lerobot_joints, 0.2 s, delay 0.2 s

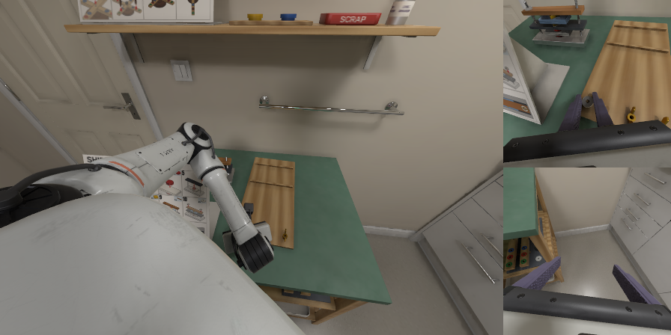R joints -30 18 20 121 -140 52 -22, 395 -357 789, 70 12 -71, 17 -99 0, 128. L joints 72 36 -124 127 -144 107 163, 337 295 815, 36 58 -73, 85 -53 0, 27. Torso joints 402. Base. Head 42 42. Camera 132 56 1378, 55 50 -67, 67 -74 0
{"right_j1.pos": -30.3, "right_j2.pos": 17.8, "right_j3.pos": 19.9, "right_j4.pos": 120.7, "right_j5.pos": -140.1, "right_j6.pos": 52.4, "right_j7.pos": -21.5, "right_grip.pos": 100, "left_j1.pos": 72.4, "left_j2.pos": 36.4, "left_j3.pos": -123.8, "left_j4.pos": 126.6, "left_j5.pos": -143.6, "left_j6.pos": 107.3, "left_j7.pos": 162.6, "left_grip.pos": 21, "t1.pos": 402.1, "forward.pos": 0.0, "left.pos": 0.0, "turn_left.pos": 0.0, "pan.pos": 42.0, "tilt.pos": 42.0}

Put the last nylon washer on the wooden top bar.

{"right_j1.pos": -30.3, "right_j2.pos": 17.8, "right_j3.pos": 19.9, "right_j4.pos": 120.7, "right_j5.pos": -140.1, "right_j6.pos": 52.4, "right_j7.pos": -21.5, "right_grip.pos": 100, "left_j1.pos": 73.0, "left_j2.pos": 36.7, "left_j3.pos": -123.4, "left_j4.pos": 127.5, "left_j5.pos": -143.1, "left_j6.pos": 107.9, "left_j7.pos": 162.5, "left_grip.pos": 14, "t1.pos": 402.1, "forward.pos": -0.1, "left.pos": 0.1, "turn_left.pos": 0.0, "pan.pos": 42.0, "tilt.pos": 42.0}
